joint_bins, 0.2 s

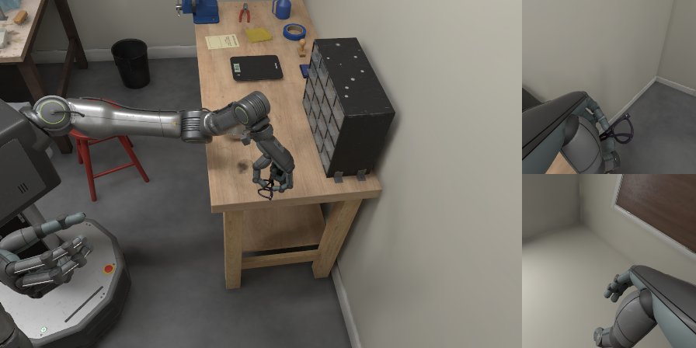R joints 71 8 117 14 -73 95, 674 -3 516, 42 90 14, 84 -44 33, 58, tips 18 17 148, 28 92 149, 8 93 149, -12 48 78, -25 46 71. L joints 56 54 81 54 -105 40, 736 488 166, -1 -36 -93, -92 -37 15, 6, tips 21 -38 127, 21 -72 129, 8 -53 79, -12 -49 70, -25 -48 64. Torso joints 503. Camera 1079 -109 1094, -33 53 -78, 81 59 6

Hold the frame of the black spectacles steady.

123 128 129 129 137 134 132 128 128 128 128 129 128 128 128 128 128 128 128 128 128 128 136 123 130 139 129 129 6 128 128 128 128 128 128 128 128 128 128 128 128 128 128 128 128
